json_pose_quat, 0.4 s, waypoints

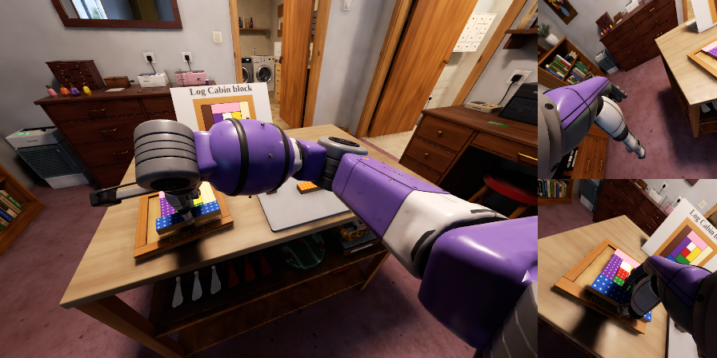R 531 -63 69, 0 0 -100, 99 -16 0, 28, tips 15 23 124, 23 66 125, 7 66 125, -10 43 56. L 462 353 246, 0 0 -100, -100 0 0, 96, tips 15 12 123, 21 -106 124, 4 -106 125, -12 -107 122. Base. Head -35 37. Camera 199 -50 377, 65 -46 -61, -58 -81 0
{"right": {"position": [0.531, -0.063, 0.069], "rotation": [0.001, 0.760, 0.650, -0.001], "gripper": 0.028, "thumb": [0.015, 0.023, 0.124], "index": [0.023, 0.066, 0.125], "middle": [0.007, 0.066, 0.125], "ring": [-0.010, 0.043, 0.056]}, "left": {"position": [0.462, 0.353, 0.246], "rotation": [0.000, 0.707, -0.707, 0.000], "gripper": 0.096, "thumb": [0.015, 0.012, 0.123], "index": [0.021, -0.106, 0.124], "middle": [0.004, -0.106, 0.125], "ring": [-0.012, -0.107, 0.122]}, "base": [0.000, 0.000, 0.000], "head": [-0.619, 0.653]}

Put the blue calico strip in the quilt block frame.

{"right": {"position": [0.536, -0.062, 0.057], "rotation": [0.000, 0.760, 0.650, -0.001], "gripper": 0.013, "thumb": [0.017, 0.052, 0.116], "index": [0.021, 0.051, 0.120], "middle": [0.006, 0.052, 0.120], "ring": [-0.010, 0.042, 0.057]}}
